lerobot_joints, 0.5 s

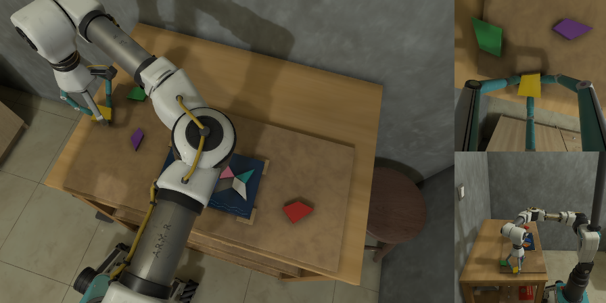R joints 104 0 -84 75 -89 96 80, 530 178 29, 0 0 -100, -100 9 0, 42, tips 0 -28 199, 24 14 199, -23 13 199. Torso joints 198. Base. Camera 292 -288 734, 37 15 -92, 44 -90 3
{"j1.pos": 104.1, "j2.pos": 0.3, "j3.pos": -84.2, "j4.pos": 74.8, "j5.pos": -89.4, "j6.pos": 96.1, "j7.pos": 80.0, "grip.pos": 24, "thumb_x.pos": 0.0, "thumb_y.pos": -27.6, "thumb_z.pos": 199.4, "index_x.pos": 24.3, "index_y.pos": 14.2, "index_z.pos": 199.1, "middle_x.pos": -23.0, "middle_y.pos": 13.4, "middle_z.pos": 199.4, "t1.pos": 198.4, "forward.pos": 0.0, "left.pos": 0.0, "turn_left.pos": 0.0}

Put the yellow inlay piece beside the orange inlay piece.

{"j1.pos": 106.0, "j2.pos": 8.1, "j3.pos": -81.5, "j4.pos": 82.1, "j5.pos": -87.0, "j6.pos": 99.4, "j7.pos": 44.8, "grip.pos": 16, "thumb_x.pos": 0.0, "thumb_y.pos": -22.9, "thumb_z.pos": 198.6, "index_x.pos": 18.7, "index_y.pos": 10.4, "index_z.pos": 198.5, "middle_x.pos": -17.6, "middle_y.pos": 9.7, "middle_z.pos": 197.9, "t1.pos": 198.4, "forward.pos": 0.0, "left.pos": -0.1, "turn_left.pos": 0.0}
